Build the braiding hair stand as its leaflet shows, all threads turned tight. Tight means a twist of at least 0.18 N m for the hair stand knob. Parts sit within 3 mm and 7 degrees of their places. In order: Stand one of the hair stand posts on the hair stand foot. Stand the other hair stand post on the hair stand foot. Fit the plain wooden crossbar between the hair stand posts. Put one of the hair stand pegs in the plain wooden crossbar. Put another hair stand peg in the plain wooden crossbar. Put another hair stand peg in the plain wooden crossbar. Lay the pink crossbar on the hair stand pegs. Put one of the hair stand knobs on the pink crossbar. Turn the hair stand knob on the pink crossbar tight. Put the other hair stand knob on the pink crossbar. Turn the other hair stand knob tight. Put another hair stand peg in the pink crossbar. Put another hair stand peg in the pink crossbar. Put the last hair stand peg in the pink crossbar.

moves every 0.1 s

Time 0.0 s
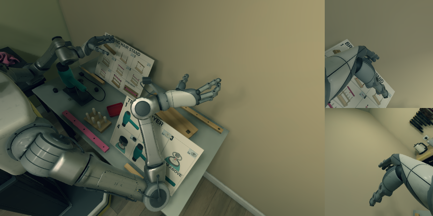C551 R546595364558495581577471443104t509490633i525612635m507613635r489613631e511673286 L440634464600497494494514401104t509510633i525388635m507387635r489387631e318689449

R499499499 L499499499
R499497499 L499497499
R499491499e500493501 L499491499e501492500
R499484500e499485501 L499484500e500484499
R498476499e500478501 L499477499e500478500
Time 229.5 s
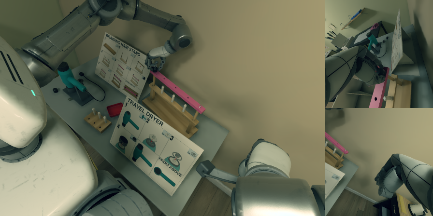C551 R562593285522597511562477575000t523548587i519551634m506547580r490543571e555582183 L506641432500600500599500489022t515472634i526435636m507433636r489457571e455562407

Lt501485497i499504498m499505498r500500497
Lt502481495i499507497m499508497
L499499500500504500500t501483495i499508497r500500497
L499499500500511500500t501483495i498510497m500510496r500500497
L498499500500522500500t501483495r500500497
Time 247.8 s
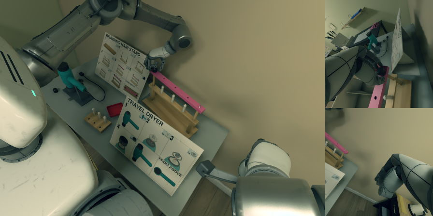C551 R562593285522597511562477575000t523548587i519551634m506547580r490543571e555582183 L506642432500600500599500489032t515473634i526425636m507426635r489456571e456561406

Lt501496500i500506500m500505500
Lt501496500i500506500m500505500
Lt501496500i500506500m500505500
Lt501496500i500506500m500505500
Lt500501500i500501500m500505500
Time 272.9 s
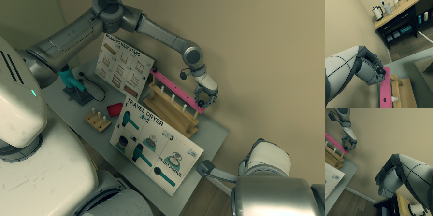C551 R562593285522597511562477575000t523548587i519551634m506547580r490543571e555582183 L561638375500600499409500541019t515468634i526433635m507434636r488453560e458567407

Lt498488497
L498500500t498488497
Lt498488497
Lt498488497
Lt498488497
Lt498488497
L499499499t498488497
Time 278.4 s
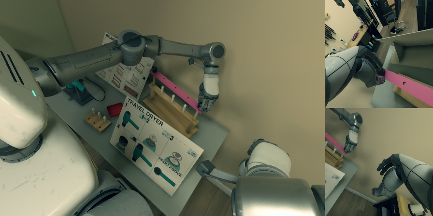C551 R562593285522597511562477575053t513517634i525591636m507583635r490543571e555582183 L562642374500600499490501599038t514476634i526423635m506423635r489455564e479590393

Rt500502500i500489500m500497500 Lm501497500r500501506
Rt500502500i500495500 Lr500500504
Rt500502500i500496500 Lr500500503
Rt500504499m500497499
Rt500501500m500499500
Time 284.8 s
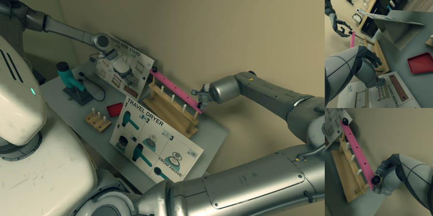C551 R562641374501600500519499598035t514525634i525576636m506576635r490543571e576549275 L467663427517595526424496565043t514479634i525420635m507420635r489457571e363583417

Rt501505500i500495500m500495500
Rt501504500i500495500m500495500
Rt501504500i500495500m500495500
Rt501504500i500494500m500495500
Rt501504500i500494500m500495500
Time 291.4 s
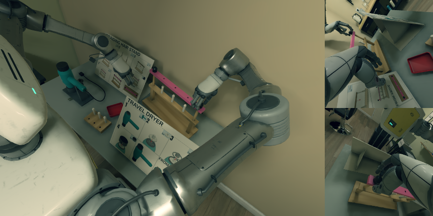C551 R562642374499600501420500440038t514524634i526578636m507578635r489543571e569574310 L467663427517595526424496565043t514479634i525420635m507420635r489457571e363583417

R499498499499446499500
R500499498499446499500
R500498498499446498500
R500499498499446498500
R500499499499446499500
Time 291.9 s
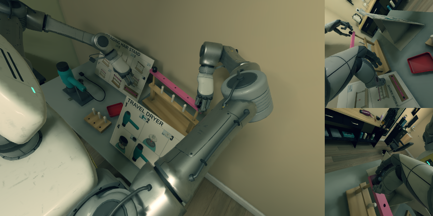C551 R562642374500600500503500400038t514524634i526578636m507578635r489543571e559567319 L467663427517595526424496565043t514479634i525420635m507420635r489457571e363583417

R500498499499446499500e489473499
R500498499500445499500
R499498499500446499500
R499498499500446500500
R500498499500446500500
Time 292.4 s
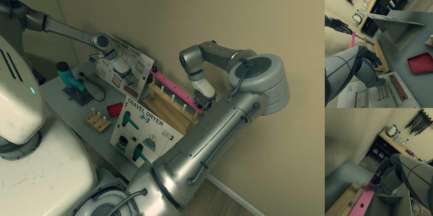C551 R562642374500600499584500446038t514524634i526578636m507578635r489543571e558553313 L467663427517595526424496565043t514479634i526420635m507420635r489457571e363583417

R500499499500448500500
R499498499500453500500e511486473
R499499498501460500500
R499498498501470500500
R500499499501480500500
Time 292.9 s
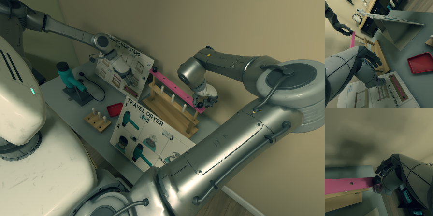C551 R562641374501600499598500520038t514524634i526578636m507578635r489543571e565546300 L467663427517595526424496565043t514479634i525420635m507420635r489457571e363583417

R500499499500490500500
hold
hold
hold
Rt500503500i500496500m500498500
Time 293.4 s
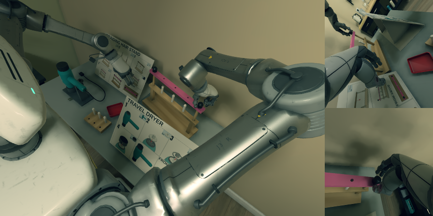C551 R562641374501600499596500529037t514524634i526577636m507577635r489543571e566546298 L467663427517595526424496565043t514479634i525420635m507420635r489457571e363583417

Rt501505500i500493500m500495500
Rt501505500
Rt501505500i500493500m500495500
Rt501505500i500493500m500495500
Ri500493499m500495500
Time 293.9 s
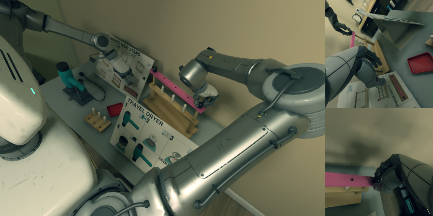C551 R562641374501600499596500529022t515530635i526568636m507570635r489543571e566546298 L467663427517595526424496565043t514479634i525420635m507420635r489457571e363583417

Rt500499500i500498499m500495500
Rm500495500
Rm500495500
Rt501504499i499499500m500500499
Rt501511497i499496499m499498498r500500499
Rt502516496i499494498m499496497r500500497
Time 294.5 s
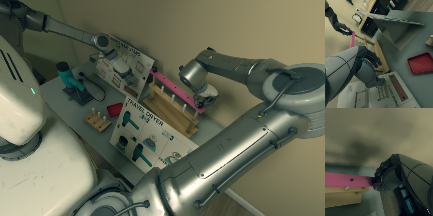C551 R562641374501600499596500529020t515531634i526567635m507567635r489543571e566546298 L467663427517595526424496565043t514479634i525420635m507420635r489457571e363583417

R500499498501502500500t501514497i499493498
R500499498501508500500t501512497m500495498r500500497
R500499498500517500500t501511497r500500497
R500499499500528500500t500511497r500500497
R500499499500538500500t500512497i498492498r500500497e486509530
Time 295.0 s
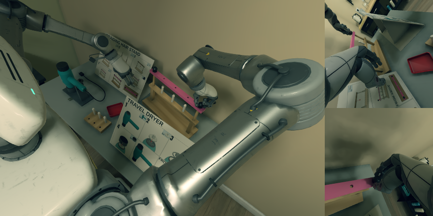C551 R562641374500600500600500499019t515531634i526567635m507566635r489543566e563547303 L467663427517595526424496565043t514479634i525420635m507420635r489457571e363583417

R500499498500548500500t500512497r500501497
R500499498500554500500t501514496m500494498r500501497
R500500498500556500500t501516496i499491497m500493498r500501497
R500500498500556500500t501517495r500501498
R500500498500556500500t501517495r500501498e495529522
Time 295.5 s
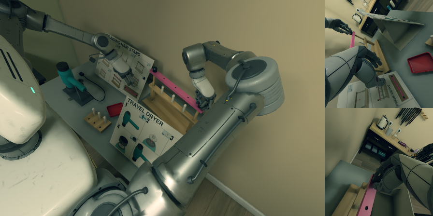C551 R562641374500600500548500412018t515531634i526566635m507566635r489545561e557560318 L467663427517595526424496565043t514479634i525420635m507420635r489457571e363583417

R500500498500557500500t501517495i498491497r500501499
R500500498500557500500t501517495r500502499
R500500498500557500500t500517495
R500500498501557500500t500517495
R500500497501556500500t500517495
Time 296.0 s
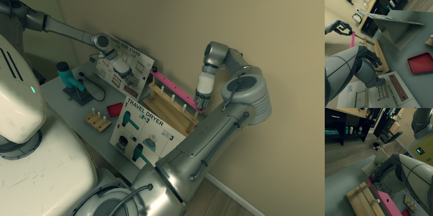C551 R561641374501600499460500408018t515531634i526566635m507566635r489547560e561571319 L467663427517595526424496565043t514479634i525420635m507420635r489457571e363582417

R500500497501556501500t500517495e521516480
R501500498501557501500t500517495
R501500498501557500500t500517495
R501500498501557500500t500517495
R500500498502557501500t500517495e525494451
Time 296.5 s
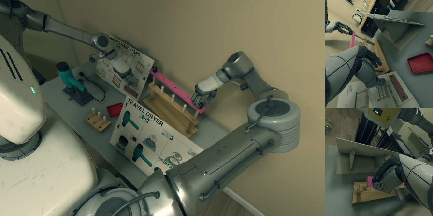C551 R561642374502600498401501485018t515531634i526566635m507565635r489547560e574573303 L467663427517595526424496565043t514479634i525420635m507420635r489457571e363583417

R501500498502557501500t500517495
R501499498502558500500t500517495
R501499498502558500500t500517495
R500499498502557500500t500517495
R500499498502555500500t500517495e496466471
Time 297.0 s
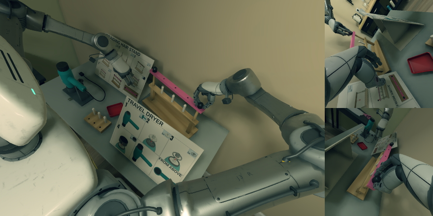C551 R561642374501600498435502576018t515531634i526566635m507565635r489547560e582564279 L467663426517595526424496565043t514479634i525420635m507420635r489457571e363583417

R500499498502549500500t500517495
R500499499502541500500t500517495
R500499499502530499500t500517495
R500499499501520499500t500517495
R500499498501510499500t500517495
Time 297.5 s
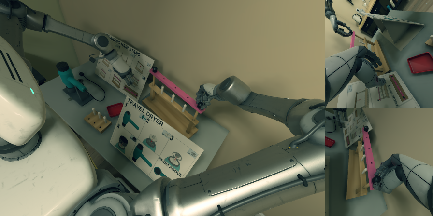C551 R562642375500600499487501599018t515531634i526566635m507565635r489547560e574545277 L467663427517595526424496565043t514479634i525420635m507420635r489457571e363583417

R500499498500504499500t499517495
Rt499514496i498492497m500495498
R500499498500500500500t499511497i499493498m500496498
Rt499511497
Rt499511497
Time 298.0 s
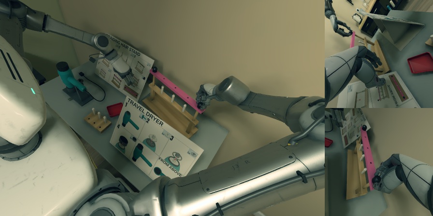C551 R562642374500600499488500599019t515531634i527566635m507566635r489547560e573543278 L467663427517595526424496565043t514479634i525420635m507420635r489457571e363583417

Rt499508498i499495498m500497499
R500499499500499500500t500502500i499499500m500499500
R500499499500497500500t500499500i500501500m500501500
R499499498500492500500
R499500498500486500500i500501500m500501500
R500500498500476500500t500499500i500501500m500501500
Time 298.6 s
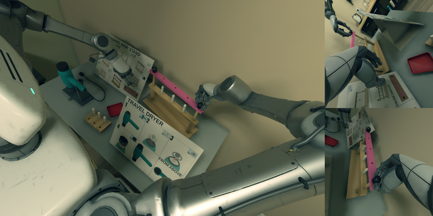C551 R561642374500600499477501597022t515529634i526568635m507567635r489547560e576548276 L467663427517595526424496565043t514479634i525420635m507420635r489457571e363583417

R501499498501467500500t500497500i500504500m500504500
R501499498501456500500t499493500i500508500m500510500r500498504
R500500498500447501500i499508500r500499505
R499500499499443501500t500497500i499506500r500499506
R498500500499443501500r500499506
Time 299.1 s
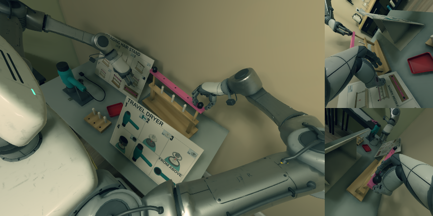C551 R562642374501600500414501551038t514523634i526577635m507577635r489546565e582568282 L467663426517595526424496565043t514479634i526420635m507420635r489457571e363583417

R498499499499443500500t500501500r500499505e485519555
R498499498499442500500r500498504
R499499498499442500500
R499500499499443499500
R499499499499443498500
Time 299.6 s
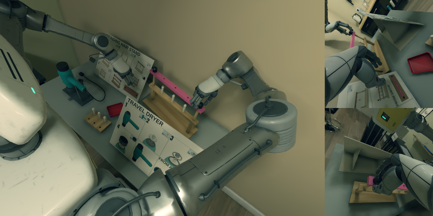C551 R562642374499600502412500453037t514524634i525578635m507577635r489543571e572575306 L467663427517595526424496565043t514479634i525420635m507420635r489457571e363583417

R499498499498443498500e468496543
R499499498498442498500
R499498498499442498500
R500498498499443498500
R501498498499443498500e484476509
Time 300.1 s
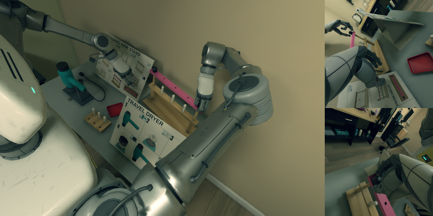C551 R561642374499600501494501400037t514524634i525578635m507577635r489543571e561569319 L467663427517595526424496565043t514479634i525420635m507420635r489457571e363583417

R501499499499442499500
R500498499499442499500
R500498499500442499500
R500498499500443499500e502473482
R500498499500443499500
